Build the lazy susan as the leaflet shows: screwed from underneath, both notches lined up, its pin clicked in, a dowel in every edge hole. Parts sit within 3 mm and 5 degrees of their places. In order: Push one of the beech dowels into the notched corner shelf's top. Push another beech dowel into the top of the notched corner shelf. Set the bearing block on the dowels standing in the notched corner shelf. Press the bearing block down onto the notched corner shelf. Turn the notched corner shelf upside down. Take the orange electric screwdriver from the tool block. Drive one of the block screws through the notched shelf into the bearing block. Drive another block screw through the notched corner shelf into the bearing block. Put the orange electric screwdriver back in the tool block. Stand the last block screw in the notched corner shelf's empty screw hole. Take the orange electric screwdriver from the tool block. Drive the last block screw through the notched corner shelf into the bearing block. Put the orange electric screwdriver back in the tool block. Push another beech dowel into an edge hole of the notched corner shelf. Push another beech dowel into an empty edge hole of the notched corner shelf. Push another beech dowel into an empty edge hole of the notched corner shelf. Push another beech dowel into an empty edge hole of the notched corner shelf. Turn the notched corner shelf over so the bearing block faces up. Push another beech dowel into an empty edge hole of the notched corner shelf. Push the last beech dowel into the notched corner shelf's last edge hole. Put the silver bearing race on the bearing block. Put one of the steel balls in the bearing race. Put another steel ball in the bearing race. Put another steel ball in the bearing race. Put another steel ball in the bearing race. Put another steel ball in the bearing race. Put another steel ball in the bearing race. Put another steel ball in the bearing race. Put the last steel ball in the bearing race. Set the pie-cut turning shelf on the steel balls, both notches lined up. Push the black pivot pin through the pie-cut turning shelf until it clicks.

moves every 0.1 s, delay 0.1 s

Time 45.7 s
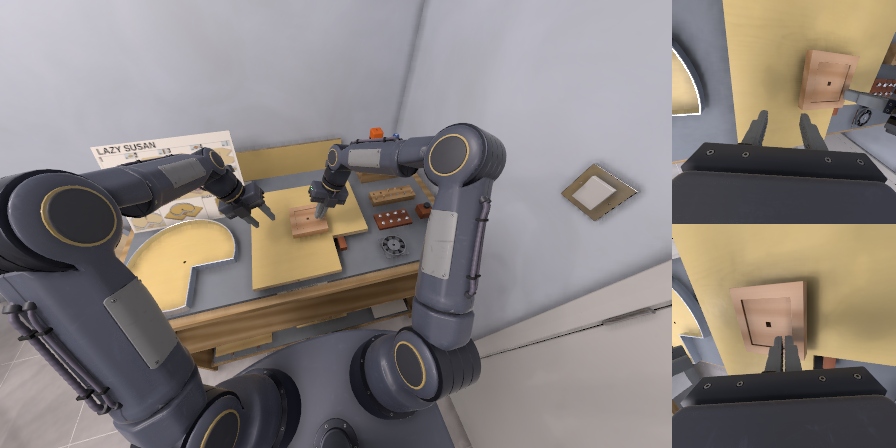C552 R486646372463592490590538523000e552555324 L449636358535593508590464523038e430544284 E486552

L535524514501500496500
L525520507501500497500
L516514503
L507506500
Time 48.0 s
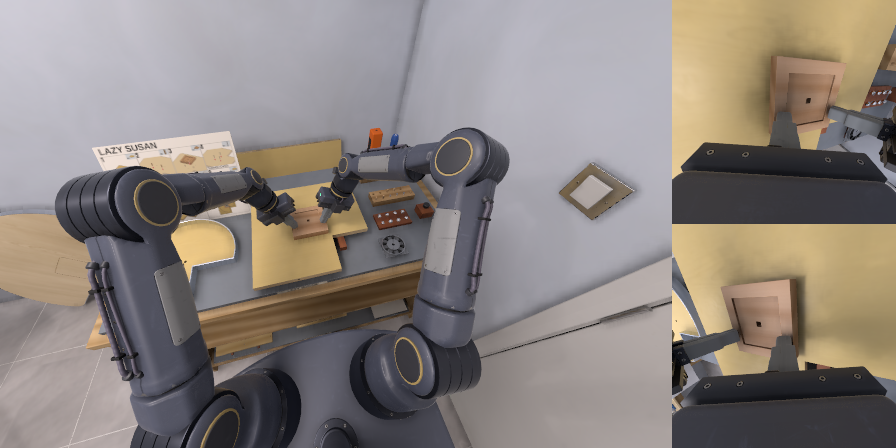C552 R488652373458590490587543523000e554558328 L465652367542590511588457522000e433554299 E486552

L499520499
hold
hold
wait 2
R500509499 L499508499e506501502
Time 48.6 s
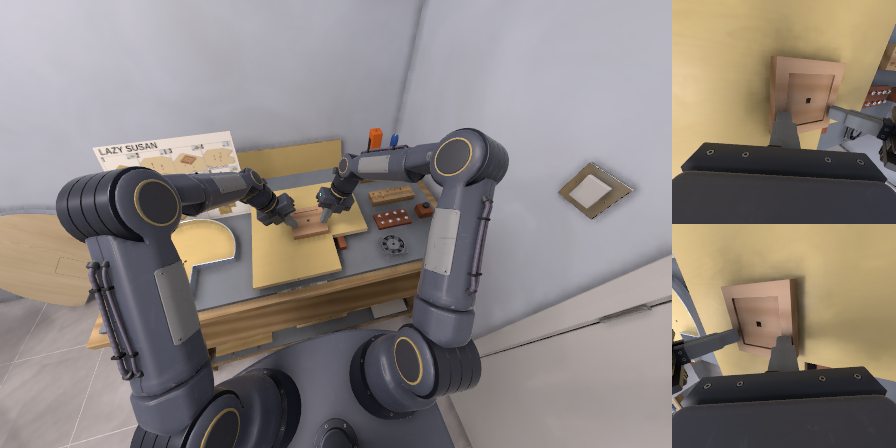C552 R488652374458590490587543523000e554558329 L465653368542590512587456521000e433554300 E486552

R501496500498500499540 L498496499498499501540e505496496
R508481504498500504540 L490482499500499497540e493492490
R518466508498500510540 L481467499503500492540
R530462512497500516540 L468462497505500486540
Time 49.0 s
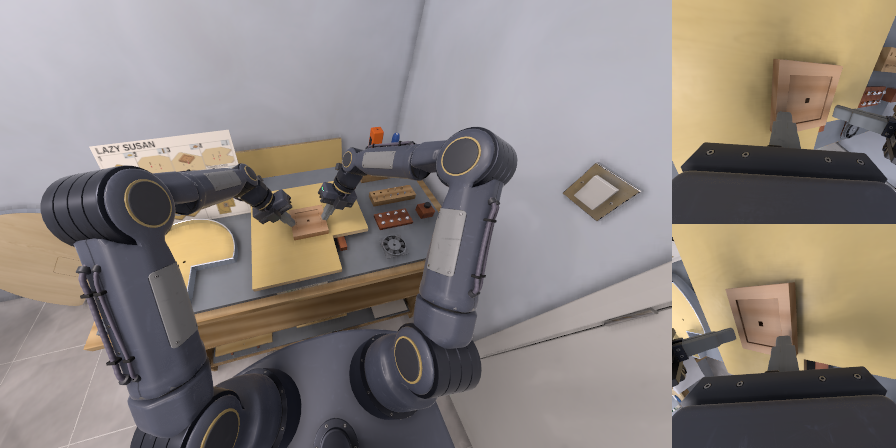C552 R491647373455588487586547521004e557557325 L463647366545589511586454523000e433552295 E486552

R540467518495500521540 L457466497505500481540
R546480523494500524540 L449480498505500479540
R551492525494500526540 L444492499506500477540
R547503522494500524540 L449503498506500478540
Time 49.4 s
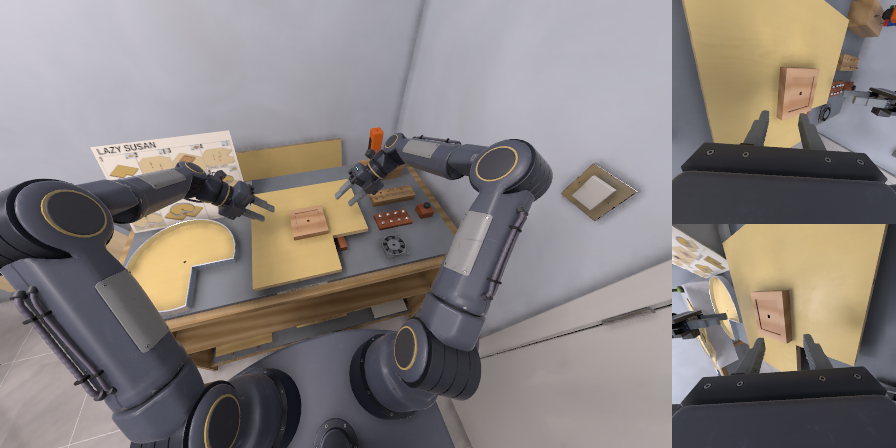C552 R508636382430569482567573517062e573562325 L443636366567572517570431518049e415552288 E486552

R541511519495501521540 L455511498505500481540
R523521511497501514500 L474521499503500488539
R507529504499500506500 L492529500501500495500
R497528499 L503528500
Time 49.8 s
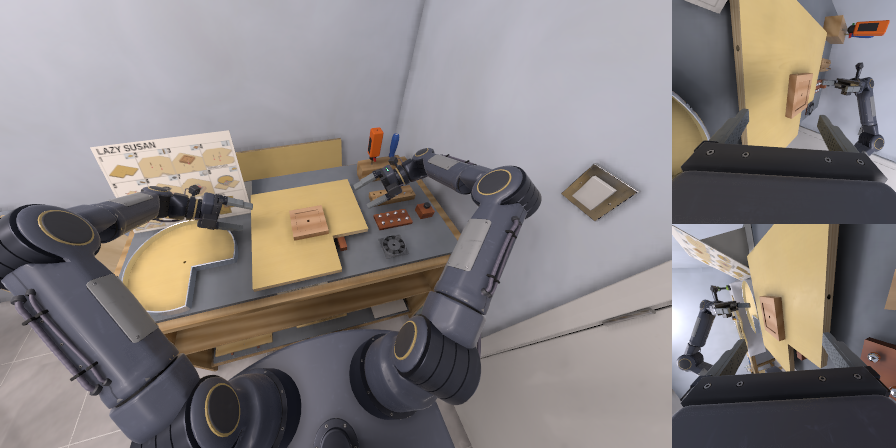C552 R522642389415547479546588511109e585580330 L428642365582553521551415513107e399565290 E486552

R496525498500500500500 L504524500500500500500
R497514498 L503513500
hold
hold
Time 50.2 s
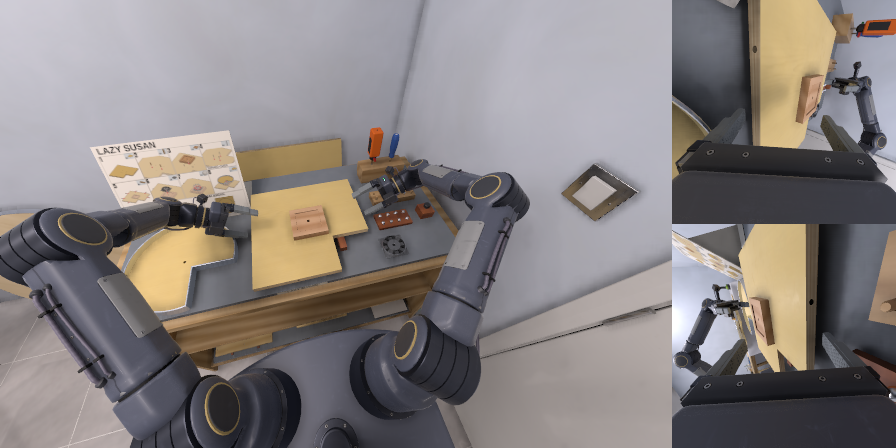C552 R521651389414547478545588511109e585586333 L430651366582553521551415513110e397571293 E486552

hold
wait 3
R495502497 L505503500
R490504496 L510507501
R487505496 L513508501
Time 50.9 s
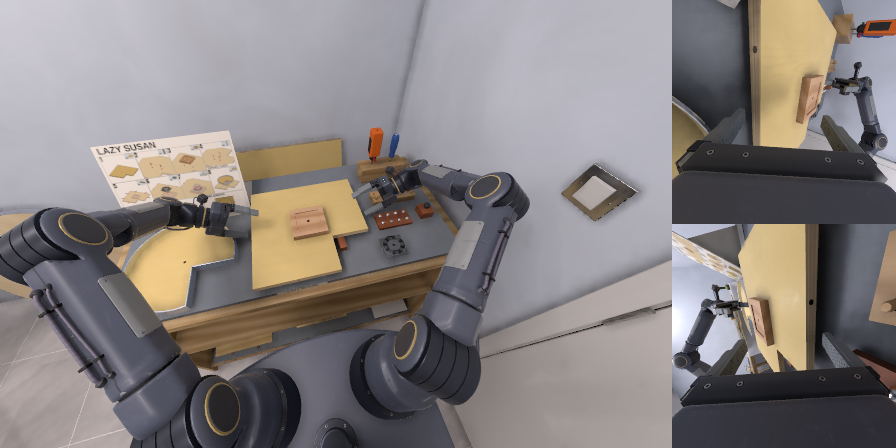C552 R520651389414547478546588512109e585586333 L430651366582553521551415513110e398571294 E486552

R487505496 L513505501
R487504495 L512502502500500499500e506502507
R488501496500500501500 L509499502500500498500
R493494498499500504500 L504492500502500494500
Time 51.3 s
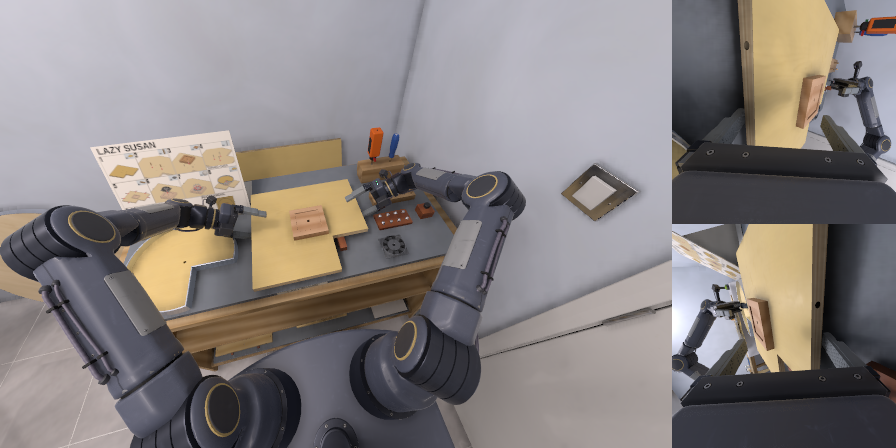C552 R514653387414547478546588511109e583586334 L436654367583552521551415513110e399572296 E486552

R500487499498500508500 L499484499503500491500
R503480499497500511500 L497478498504500487500
R504476499497500513500 L496476497504500484500
R504477500497500515500 L495478497505500483500
